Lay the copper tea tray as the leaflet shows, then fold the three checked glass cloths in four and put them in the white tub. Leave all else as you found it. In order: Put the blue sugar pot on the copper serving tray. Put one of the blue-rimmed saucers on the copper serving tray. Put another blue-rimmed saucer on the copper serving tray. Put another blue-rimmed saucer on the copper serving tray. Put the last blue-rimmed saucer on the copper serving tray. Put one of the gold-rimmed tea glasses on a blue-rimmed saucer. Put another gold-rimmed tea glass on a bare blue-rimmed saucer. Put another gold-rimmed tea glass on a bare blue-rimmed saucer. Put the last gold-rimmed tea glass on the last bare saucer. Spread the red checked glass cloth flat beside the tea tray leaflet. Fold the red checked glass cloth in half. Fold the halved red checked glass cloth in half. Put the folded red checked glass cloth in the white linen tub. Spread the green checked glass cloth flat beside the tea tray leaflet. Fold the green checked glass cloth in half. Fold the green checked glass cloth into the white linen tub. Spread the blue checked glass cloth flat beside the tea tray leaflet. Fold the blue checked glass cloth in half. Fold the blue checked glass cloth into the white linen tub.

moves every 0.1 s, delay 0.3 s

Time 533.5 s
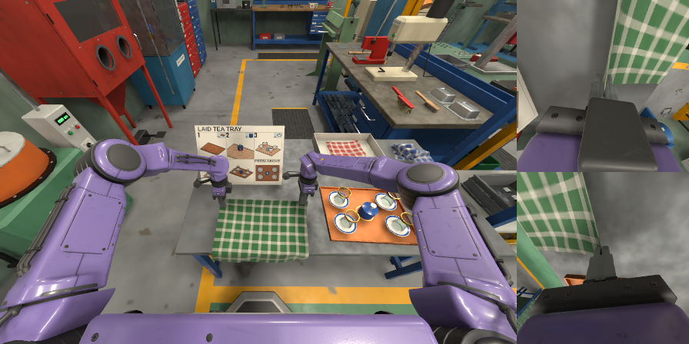C550 R549677351500598478500522598002e589579303 L460678347500598479500479402006e427566306 E500550

R501506515504500500500 L499504515504500500500
hold
R500502504
hold
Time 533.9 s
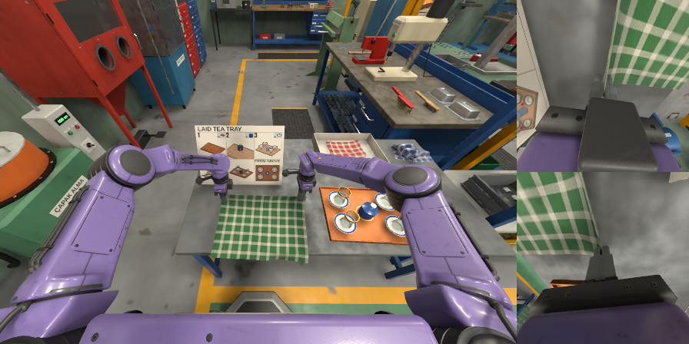C550 R549680359500599484500516599002e585582304 L460680355500599484500484401006e430571307 E500550

L500500500
hold
L500500500
hold
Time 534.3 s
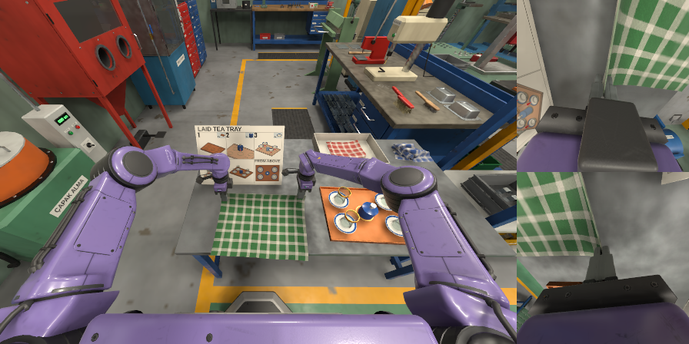C550 R549681360499599486500514599002e584584305 L459681356500599486500486401006e430572307 E500550

hold
R502500502 L501501501
R503502504501500499500 L502502502501500500500
R505504508502500499500 L504503503502500500500
R507505511503500499500 L506504504503500500500
R508506513503500500500 L508505505503500500500
R509506513504500500500 L508506505504500500500
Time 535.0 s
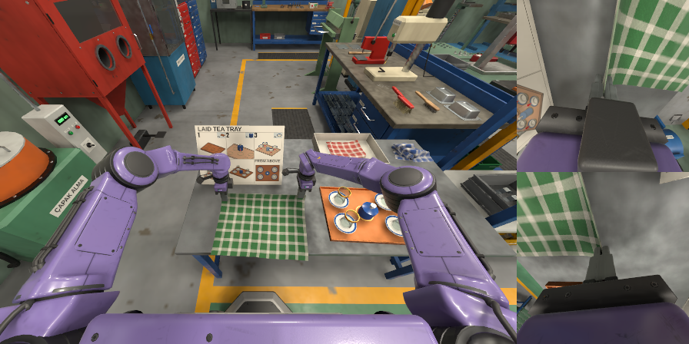C550 R550681361500599486500514599002e584584305 L460681357500599486500486401006e431572307 E500550

R509507513 L508506505504500500500
R508507513504500500500 L508506505504500500500
R507506512 L507505504
R505504510 L505504504502500500500
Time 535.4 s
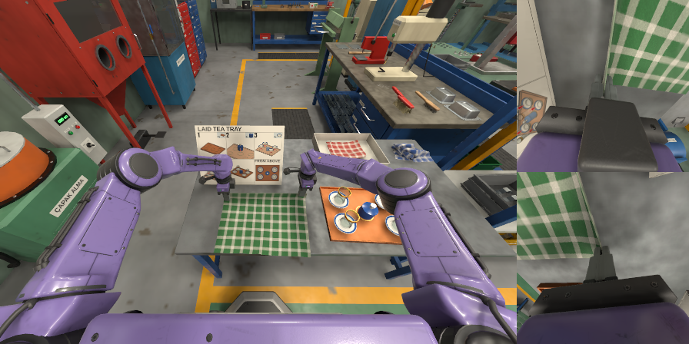C550 R552683365500599489500511599002e583586305 L462682358500599489500489401006e432573307 E500550

R504503506502500499500
hold
hold
hold
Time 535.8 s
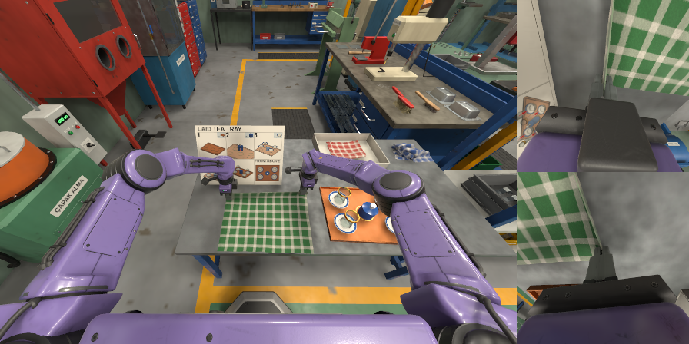C550 R554684368499600492500508600002e581588305 L464684359500600492500492400006e434574307 E500550

R501499500500500500500
hold
L500500500
R501500500500500500510 L500500500501500500510
L500500500501500500506
R500500500501500500513 L501499500501500499508
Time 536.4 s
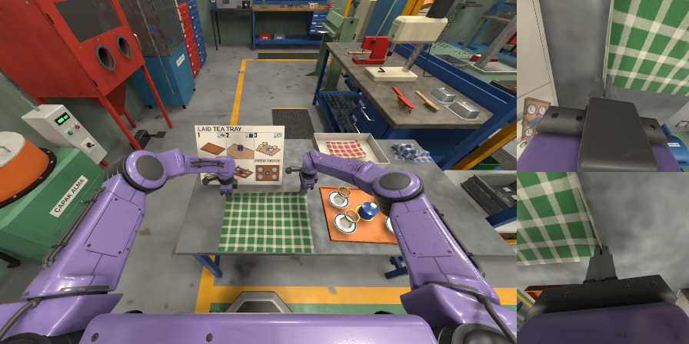C550 R554685369500600493500507600002e581588305 L464684360500600492500492400006e435575307 E500550

L500499500502500499500
R499500501502500500500 L500499501
R499500503503500500500 L500500504503500500500
R499500504504500500500 L500500508505500500500
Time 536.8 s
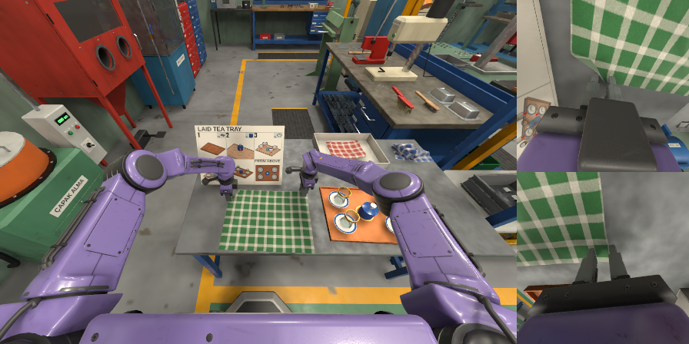C550 R554685369500600493500507600025e581588305 L464684360500600493500493400017e434574307 E500550

R500499507506500500500 L501500514507500500500
R500499510507500500500 L501499520509500500503
R500496512508500500500 L501497525510500500500
R500493512508500500500 L502492526510500500500
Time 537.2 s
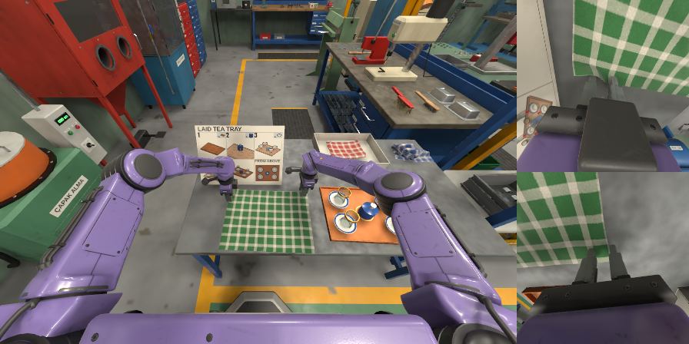C550 R554685369500600495500505600025e582588305 L464684361500600496500496400024e434574307 E500550

R500486510506500500500 L504481522508500500500
R501479508 L506471515506500500497
R500477504503500500500 L507467507
R500478502 L506469502
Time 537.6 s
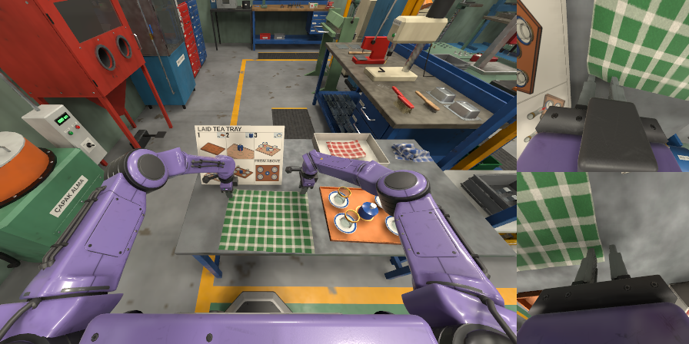C550 R554684372500600503500497600025e583587304 L465684367500600505500505400027e436574307 E500550

L504479500
R500492500500500500500
R500497500
hold
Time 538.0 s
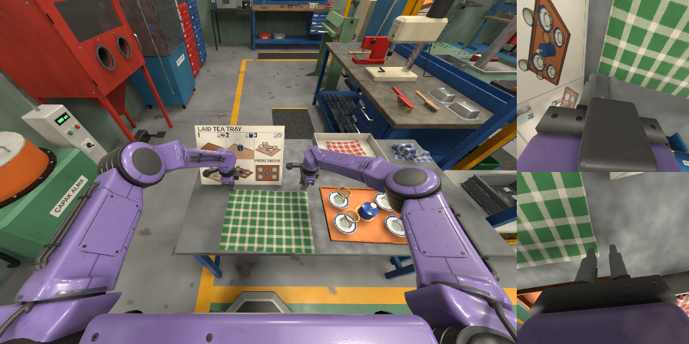C550 R554678374500600507500493600025e586583304 L466675371500599510500510401024e436568307 E500550

L500499500500500500503
hold
hold
hold
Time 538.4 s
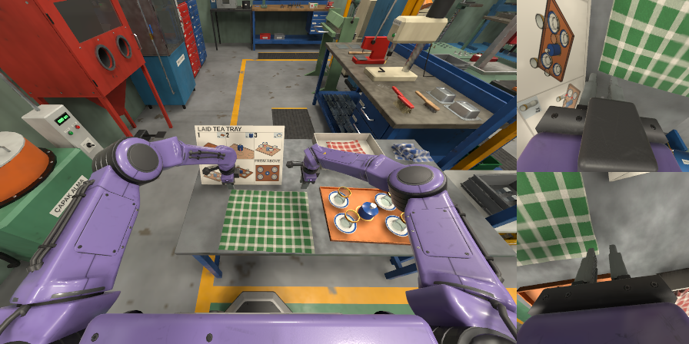C550 R554676374500600507500493600025e586581304 L467672371500599510500510401024e436565307 E500550

hold
R500499500500503500503 L504499495500503500500
R500498499500506500505 L510498489499506500503
R500497498499512500500 L520496478499512501500e502489498
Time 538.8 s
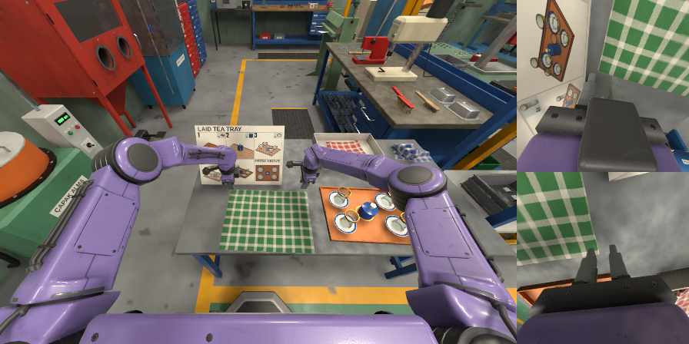C550 R554676374500600507500493600025e586581304 L467672371500599510500510401027e436565307 E500550

R500496497498517501500 L529494468498517501500
R500495497498521501500 L536493460497522501500
R500494497498524501504 L541491456497524501504
R500494496498525501500 L543491453496526502500
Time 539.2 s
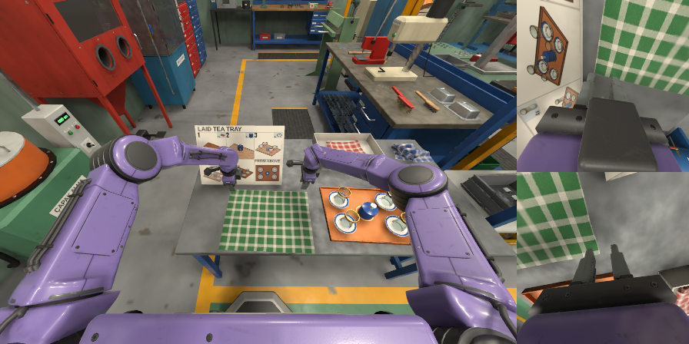C550 R554675374500600506507494600030e587581304 L470672367501600510493510401030e436564306 E500550

R500494496498526501500 L543491452497526502500
R500494496498526501500 L543491452496526502500
R500494497498527501504 L543492451496526501504
R500494496498527501500 L543492452496527501500
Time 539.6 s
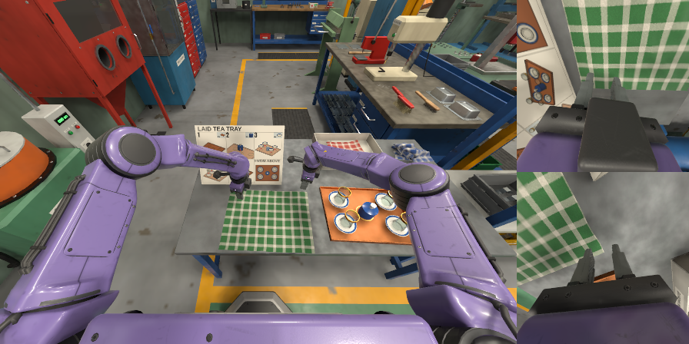C550 R554674373501600504531496595034e587580304 L482669355501600507469507405034e439558305 E500550

R500495497498527501500 L543492452496527501500
R499496496498526501500 L545494455497527501500
R499497496498526501504 L547497457498526501504e524502497
R499499496499526500500 L550502460499526501500
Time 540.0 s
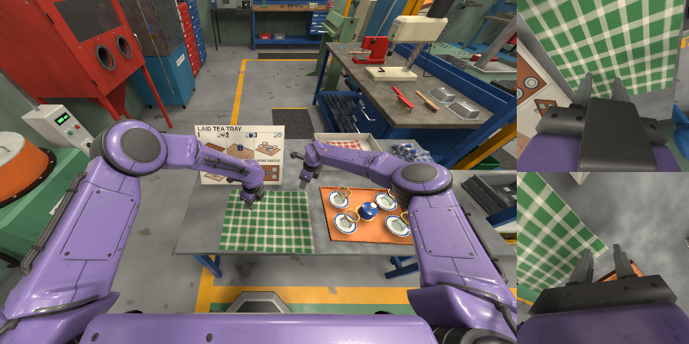C550 R554672372500600502556498583038e587579304 L495666340501600503445503417038e445554304 E500550

R499500496499526500500 L552506463499526500500
R499502495500526500500 L554508466499527500500
R499502495500527500504 L555509467499527500504e531523497
R499503495500527500500 L556510467500527500500e526534500
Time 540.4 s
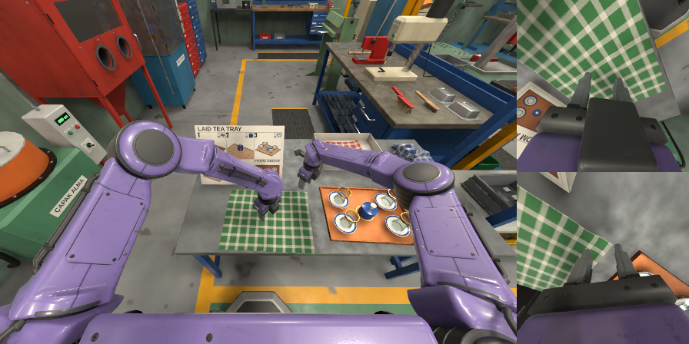C550 R554671371500600500576500565042e587579304 L509666328500600500424500435042e452553303 E500550

R499503495500527500500 L556510467500526500500e520542501
R499503495500526500500 L555510467500526499500e519550501
R499503496500525500500 L552509470500525499500e517554499
R499502497500519500500 L539507477500519499500e509553499
